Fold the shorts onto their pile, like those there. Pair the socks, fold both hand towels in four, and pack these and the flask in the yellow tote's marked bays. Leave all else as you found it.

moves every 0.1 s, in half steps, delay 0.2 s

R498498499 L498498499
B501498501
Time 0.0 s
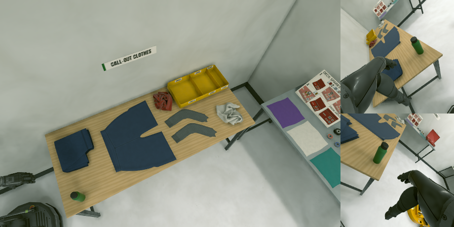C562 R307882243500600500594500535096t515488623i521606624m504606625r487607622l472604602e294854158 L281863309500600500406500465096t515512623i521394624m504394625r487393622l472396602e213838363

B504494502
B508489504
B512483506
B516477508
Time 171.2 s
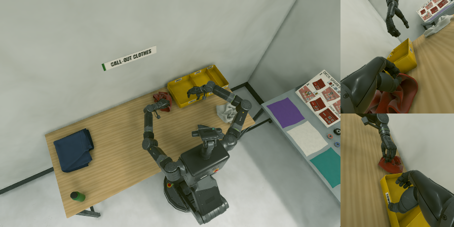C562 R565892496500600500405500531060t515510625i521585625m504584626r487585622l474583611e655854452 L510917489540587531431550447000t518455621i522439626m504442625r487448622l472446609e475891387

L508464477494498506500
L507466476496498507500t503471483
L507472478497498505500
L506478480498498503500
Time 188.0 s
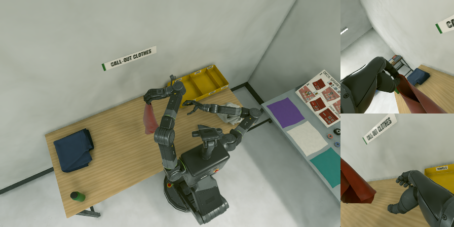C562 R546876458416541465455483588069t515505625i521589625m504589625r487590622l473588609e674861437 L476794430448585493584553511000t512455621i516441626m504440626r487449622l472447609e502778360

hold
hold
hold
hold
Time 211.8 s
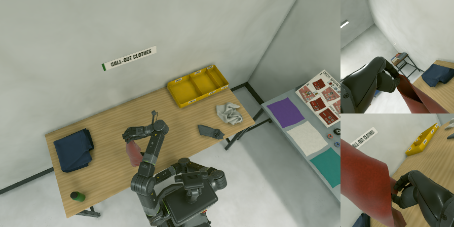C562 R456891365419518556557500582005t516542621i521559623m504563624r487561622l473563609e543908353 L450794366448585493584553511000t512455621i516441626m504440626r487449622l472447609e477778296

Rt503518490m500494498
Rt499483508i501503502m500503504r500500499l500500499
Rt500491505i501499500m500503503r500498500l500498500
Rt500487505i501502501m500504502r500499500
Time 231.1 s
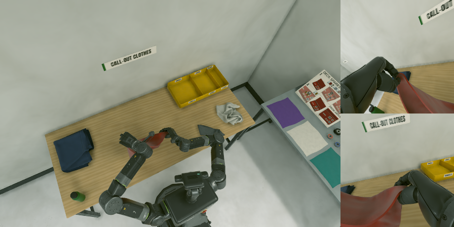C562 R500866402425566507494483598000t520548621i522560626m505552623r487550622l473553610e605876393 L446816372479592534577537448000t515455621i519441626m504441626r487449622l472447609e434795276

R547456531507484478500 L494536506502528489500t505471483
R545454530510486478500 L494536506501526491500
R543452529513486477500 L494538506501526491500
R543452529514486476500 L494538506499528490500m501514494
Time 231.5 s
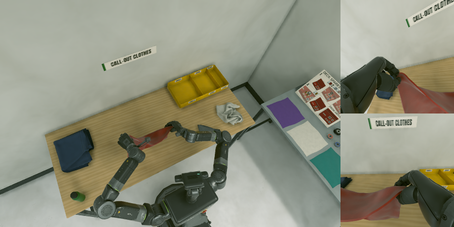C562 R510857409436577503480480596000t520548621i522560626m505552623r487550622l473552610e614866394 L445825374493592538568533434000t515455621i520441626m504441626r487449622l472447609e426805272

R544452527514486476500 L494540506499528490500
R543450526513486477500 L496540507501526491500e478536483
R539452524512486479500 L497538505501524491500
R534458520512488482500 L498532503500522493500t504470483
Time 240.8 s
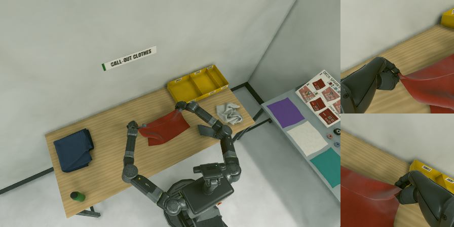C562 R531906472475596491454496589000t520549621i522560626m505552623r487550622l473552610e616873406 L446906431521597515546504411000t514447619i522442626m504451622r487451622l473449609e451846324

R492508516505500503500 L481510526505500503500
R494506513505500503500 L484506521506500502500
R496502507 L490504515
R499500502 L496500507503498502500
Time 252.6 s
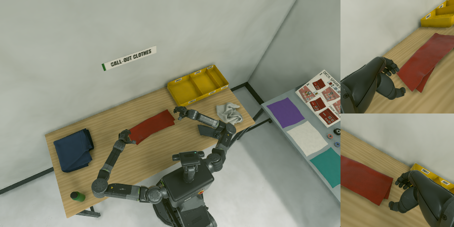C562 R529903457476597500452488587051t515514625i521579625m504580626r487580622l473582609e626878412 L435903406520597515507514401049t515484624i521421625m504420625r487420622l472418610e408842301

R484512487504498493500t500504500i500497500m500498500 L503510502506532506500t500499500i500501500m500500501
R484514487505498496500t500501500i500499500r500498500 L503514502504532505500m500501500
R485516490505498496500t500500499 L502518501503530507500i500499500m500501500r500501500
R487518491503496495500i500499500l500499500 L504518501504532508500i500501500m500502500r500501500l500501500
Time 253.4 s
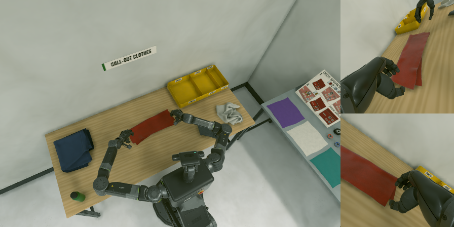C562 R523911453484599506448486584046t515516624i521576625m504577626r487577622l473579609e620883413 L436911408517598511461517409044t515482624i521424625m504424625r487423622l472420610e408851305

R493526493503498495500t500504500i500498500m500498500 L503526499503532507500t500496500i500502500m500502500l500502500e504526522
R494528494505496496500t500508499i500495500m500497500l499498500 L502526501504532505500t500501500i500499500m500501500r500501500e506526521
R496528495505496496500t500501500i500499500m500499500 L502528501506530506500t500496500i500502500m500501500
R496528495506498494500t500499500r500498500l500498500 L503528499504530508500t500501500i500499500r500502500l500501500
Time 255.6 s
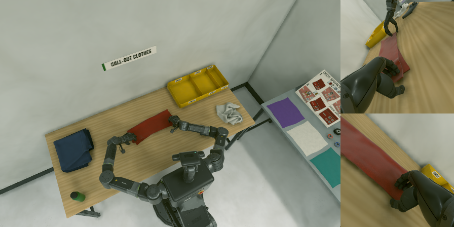C562 R520931451491599512443485581038t515521624i521574625m504573625r487574622l473576609e617891410 L436931408512599509421515441038t515480624i521427625m504426625r487426622l472424610e412867318

Rm500501500
Rt500501501i500498500m500499500r500498500l500498500 Lt500498500i500502500m500502500r500502500l500502500
R500506500t500505500i500498500m500498500r500494500l500494500 L503508499t500495500r500506500l500506500
R499506502503500499500t501513497i500494499m500495499r500494500l500494500 L504508501501500498500t501485497i500507499m500504499
R499506504504500501500t502524493i500488497m500492498r500495500l500495500 L506508502502500497500t502473493i500513497m500507498r500504500l500504500e501500503
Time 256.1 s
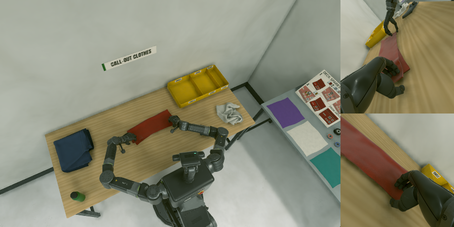C562 R520931451491599512443485581037t515521625i521572625m504572625r487571622l473573609e616891410 L436931408512599509421515440036t515479624i521428625m504428625r487428622l472426610e412867318

R499504504503500502500t503531488i499483495m500490497r500497500l500496500 L506506502t503472490i500515496m500509497r500503500l500503500e500502500
R499500502503500502500t503526489i499484495m500490497r500497500l500496500 L504502501502500497500t502481493i500513497m500508499r500504500l500504500e500504500
R500500500503500502500t502514495i500490498r500496500l500496500 L504502498502500497500t500496500i500507499r500505500l501505500
R497498501505500503500t500503501m500495500r500495500l500496500 L504502498502500497500r500504500l501505500
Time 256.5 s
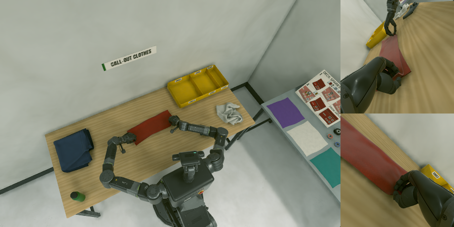C562 R520932452490598515444482581000t517552615i520558622m504561622r487565622l473567609e616892410 L437932409514598511422518441002t517455618i521438623m504437623r487435622l472433610e412867318

R499498502505500503500t500500502i500494499r500495500l500495500e503496499 L503502499503500495500i499507499m500504500r500504500l500505500
R499498502505500503500t500497502i499495499r500495500l500495500 L504502501503500495500t500498500r500504500l500504500
R499498502505500503500t499495503i500496500m500498501r500495500l500495500 L504502501503500495500t500497499i500507498m500503500l500503500
R499502502504500505500t499493504i500498500 L504504501503500495500i500507498m500503500r500503500l500502500
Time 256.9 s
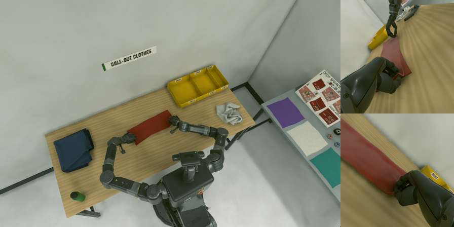C562 R519932453488598518444478580000t517550618i521558623m504559623r487559622l473561609e617892409 L437932409517598513422522441001t516455620i521439624m504440624r487440622l472438610e412868318

R499500502506500506500t499495503i500498500l500498500 L504504501503500495500t501494498i500508498
R499500502507500504500t500497501i500497499m500499500r500498499l500498500 L506502499504500493500t501487495i499512496m500504499l500501500
R499502502508500506500t500500501i500496499m500499500 L504502501506500492500t502483492i499514495m500505498r500501500l500502500
R499502502508500506500t501507498i500493498m500497500 L503504499506500492500t503479489i499517493m500507497r500502500
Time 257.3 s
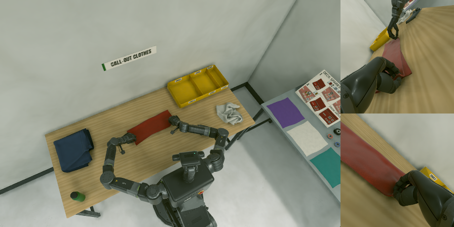C562 R519932454485596522445473579000t516546620i521557624m504557624r487556622l473558609e618893408 L438932410521596516423527442000t516455620i521440625m504442624r487443622l472440610e412870317

R502502501508500506500t501508497i499493498m500497499r500499500 L503504499507500493500t503480490i499517494l500502500
R502502501507500504500m500497499r500498500l500498500 Lt502482491m501506498
Rt501502499i499494498r500498500 L503502499501500498500t502484492i500516494r500501500l500502500
Rt500499501i500496499m500500501 Lt502487494i500515495m500505499r500502500
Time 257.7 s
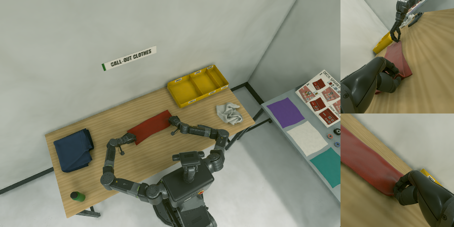C562 R518932454481594527446466577000t516548619i520557624m504554623r487554621l473556609e619895407 L439932410526594521425533443000t516454620i520440625m504443624r487445622l472443610e413873316

Rt501500501i500495499 Lt502485493i500516494
Rt501507497i500491497m500498499r500499500 L502504497t502482492i499517494m500506498
Rt502512495i499489496m500496499l500499500 Lt503478489i499519493m501507497l500501500
Rt504522487i499482492m500493497r500498500 Lt504474485i498521491m501509496r500501500
Rt504524485i499481491m501492496 Lt504473484i498522490r500502500l500502500
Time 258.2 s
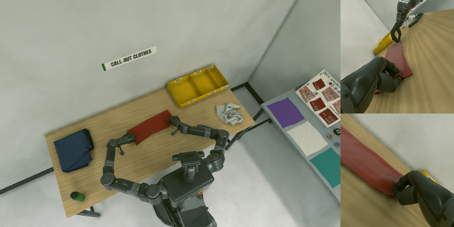C562 R518932454481594528446466577000t516548620i521556625m504553624r487553621l473555609e619895407 L439932410527594521425534443000t516454621i521441626m504444624r487446622l472444610e413873316

Rt504523486i498480491m501492496l500499500 Lt505473484i500523490m500510496
L502502497
Rr500499500l500499500 Lt504473484
Rl500499500 Lt504473484i493519491r500501500l500501500
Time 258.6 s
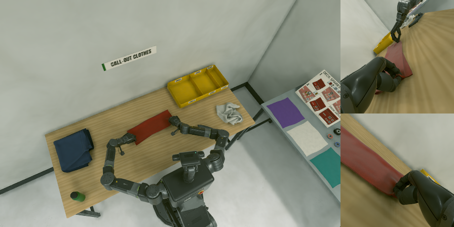C562 R518932454481594528446466577000t515552619i521556625m505551623r487551621l473553609e619895407 L439932410527594521425534443000t516453620i527445625m503445624r487448622l472446610e413873316

Rt504522487i498479490 Li492517492m501510495
Rr500499500 Li494519491r500501500
Rm500493497l500499500
Li497520491r500501500
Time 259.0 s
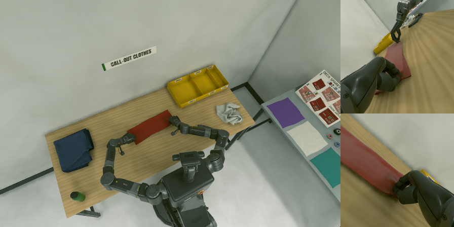C562 R518932454481594528446466577000t516553619i523555625m505551623r487551622l473552609e619895407 L439932410527594521425534443000t515452620i524445625m503444625r487448622l472447610e413873316

Rt504522486r500499500 Lt505474484m502511495l500501500
Rm501493497
hold
R501500498498500499500t504520487i497480491
R501500498495500497500t502511494i497485494m500496498r500501500l499502500
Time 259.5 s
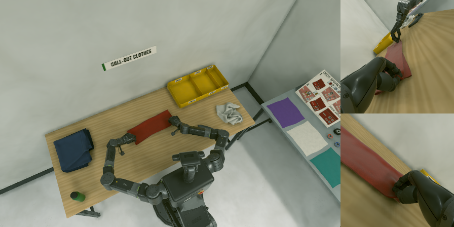C562 R518932454481594528446466577000t516553619i523555625m505551623r487550622l473552609e619895407 L439932410527594521425534443000t514451620i524445625m504444625r487449622l472448610e413873316

R500500500492500494500t500494503i499496499m500503501r500506500l499506500
R500498500488500492500t500484506i501500500m500507502r500507500l500507500
R501498498485500490500t500483505i500502500m500509502r501508500l500507500
R501498498483500489500t500484504i499503500m499510502r500506500l500506500
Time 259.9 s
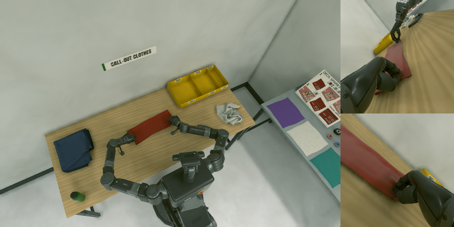C562 R518932454485597521444474579000t516546622i521557626m504554624r487556622l473558609e618894408 L439932410527594521425534443000t514451620i524445625m504444625r487449622l472448610e413873316

R501498498482500488500i500503500r500503500l500503500
R501498498480500487500t500486502i500507500m499509501r500504500l500504500
R502498497481500485500t500487502r500502500
R503496495483500486500t499483501i500510500m500511501r500506500l500506500
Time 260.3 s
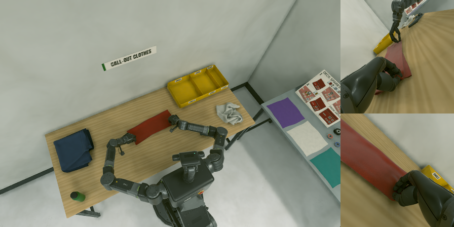C562 R519932453494599508443490581012t515535624i521561625m504562625r487562622l473564609e614891412 L439932410527594521425534443000t514451620i524445625m504444625r487449622l472448610e413873316

R503496495482500488500i500507500r500503500l500503500
R502496497482500488500t500486499i500510499m501511500r500507500l500507500
R503496495483500489500t500497500l500505500
R506496492t500499500i499510500m501511500r500507500l500507500
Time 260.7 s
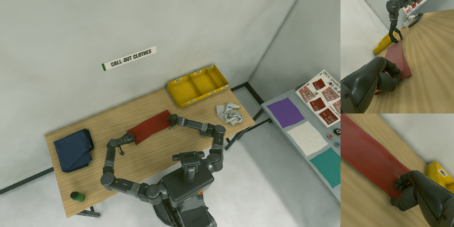C562 R520931452502600497443504582035t515520624i521570625m504571625r487567622l473569609e609888414 L439932410527594521425534443000t514451620i524445625m504444625r487449622l472448610e413873316

R506498492500500500500t500499500i499511500m500511500r500508500l500508500
R507500490505500503500t500497500i499510500m500510500l500507500
R507502493507500504500t500498500i500506500
R506502494512500508500i500502500m500502500
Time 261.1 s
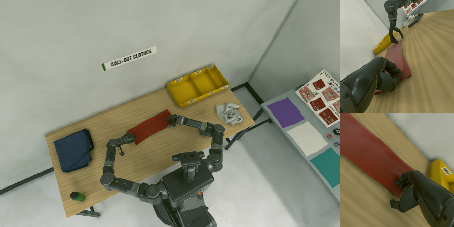C562 R521931451504600495443507582050t515518624i520582624m504583624r487576622l473579609e610888415 L439932410527594521425534443000t514451620i524445625m504444625r487449622l472448610e413873316

R503502495515500510500i500499501m500500501e524504489
R502504497517500511500i500498501m500498501
R504504498515500510500i501497501m500497501
R502504497511500509500i501496500m500496501
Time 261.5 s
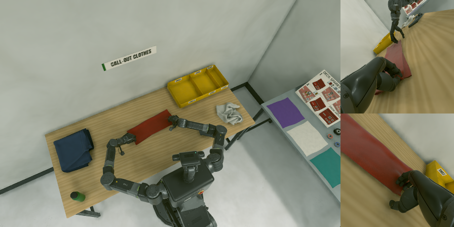C562 R521932450497600505443495582052t515517624i520583625m504584625r487577622l473580609e614889412 L439932410527594521425534443000t514451620i524445625m504444625r487449622l472448610e413873316

R502504497507500507500i500496500m500496501
Ri500497500m500496500
Rt501500500
hold
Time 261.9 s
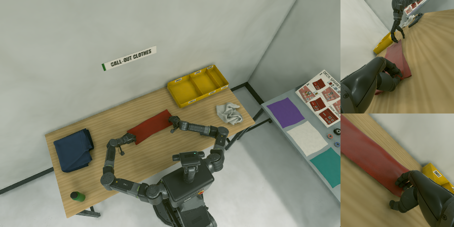C562 R521931450492599510443487581047t514517624i521578625m504578626r487577622l473580609e617890411 L439932410527594521425534443000t514451620i524445625m504444625r487449622l472448610e413873316

hold
R502506501503494502500r500498500l500497500
R502506504505490503500t501507500i500496500m500497500r500495500l500494500
R504506505505488503500t502520497i499490499m500494499
R503508507505488503500t501525495i499488498m500493498r500497500
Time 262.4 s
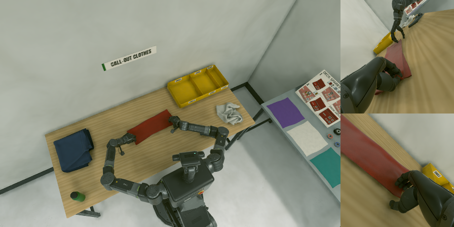C562 R521931450491599511440485579046t516516624i521577625m504577626r487575622l473577609e618890410 L439931410527594521425534443000t514451620i524445625m504444625r487449622l472448610e413873316

R500506507505490503500t502531490i500483496m500490497r500496500l500496500
R499500504505492503500t501516495i500489498m500491499r500494500l500494500
R499498502503494502500t500501501i500497500m500495500r500493500l500493500
R499498502503494502500t499494504i500500501m500498501r500494500l500495500
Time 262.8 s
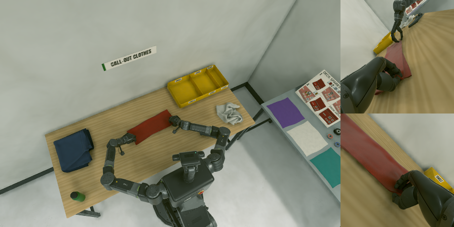C562 R521932452488598513435482574005t517545618i521561623m504568623r487570622l473572609e620889410 L439932410527594520425534443000t514451620i524445625m504444625r487449622l472448610e413873316

R499498502503496502500t499491504i500502501m500500501r500498500l500498500
R499498502502498504500t499488503i500504501m500501501r500501500l500501500
R499498502504500505500t499487503i500505501m500502501r500503500l500503500
R499500502t499491502i500502501m500501501r500501500l500501500
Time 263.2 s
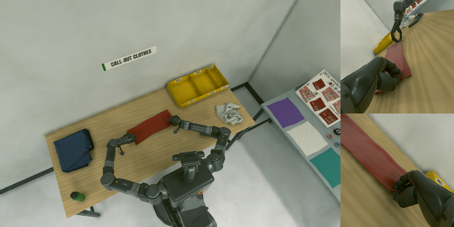C562 R521932452486598515433479571011t516538622i521562624m504564624r487564622l473566609e621889409 L439932410527594521425534443000t514451620i524445625m504444625r487449622l472448610e413873316

R500502500503500502500t499495502i500502501m500501501r500498500l500498500
R500502500505500503500t500503500i500498500m500499500r500496500l500495500
R500504500505500503500t501514496i500492498m500496499r500496500
R499504502504500505500t502524491i500487496m500493497
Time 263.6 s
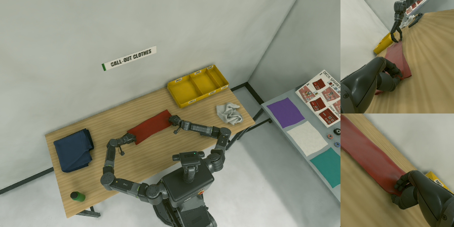C562 R520932453483597518434475570019t516532623i521566625m504566625r487564622l473566609e622890408 L439931410527594521425534443000t514451620i524445625m504444625r487449622l472448610e413873316

Rt502518493m500494498r500498500l500498500
Rt501507498i500495499r500498500l500498500
R500498500t500501500i500497499m500499500r500498500l500498500
Rt499498501i500498500m500500501r500497500l500498500
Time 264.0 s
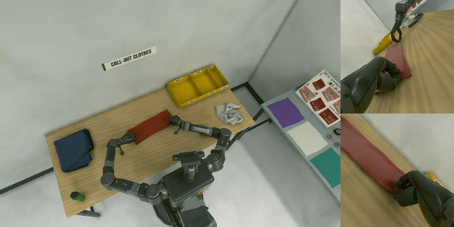C562 R520932453481596520434472570000t517545620i521560624m504560623r487560622l473561609e622891408 L439932410527594521425534443000t514451620i524445625m504444625r487449622l472448610e413873316

R500498500502500501500t499497502l500498500
R500498500
R499498502503500502500t500503499i499497499m500498500r500499500l500499500
R498498503503500502500t501512495i499492498m500496499r500498500l500498500
R499500502503500502500t502517492i499489496m500494498
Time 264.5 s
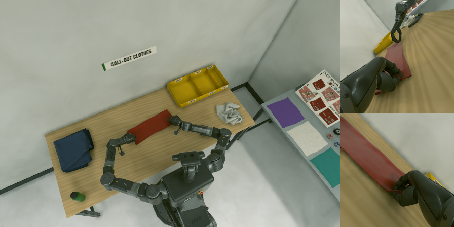C562 R519932454480596522434470569001t516543622i521558624m504559624r487557622l473560609e622891407 L439932410527594521425534443000t514451620i524445625m504444625r487449622l472448610e413873316

R500500500503500502500t504527485i499484493m500492496
R500500500502500504500t504527485i500483493m500492497r500499500l500499500
R500498500502500504500t505527484i500483493
Rt504527484i499482492m501492497r500499500l500499500
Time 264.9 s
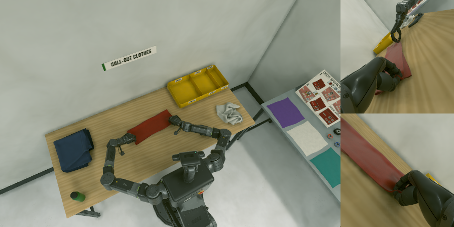C562 R519932454478595523435468569000t516546621i521558624m504557624r487556622l473558609e622892407 L439932410527594521425534443000t514451620i524445625m504444625r487449622l472448610e413873316

R501498498502500501500t504527484i498481492m501492497r500498500l500498500
hold
Rt504527484
Rt503528483m501492496r500499500l500499500
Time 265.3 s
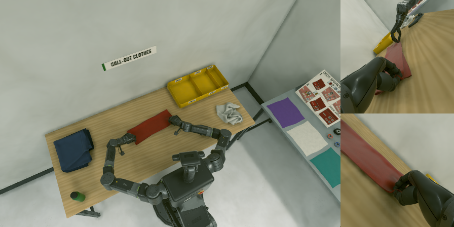C562 R519932454477594524435466569000t518547621i525557624m504555624r487554622l473556609e623892406 L439932410527594521425534443000t514451620i524445625m504444625r487449622l472448610e413873316

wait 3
Rm500492496r500499500
hold
hold
R499490502499502502500 L501494498502498501500
R497478505498504503500 L503482499505498503500
R493466510498506503500 L501470503507498504500
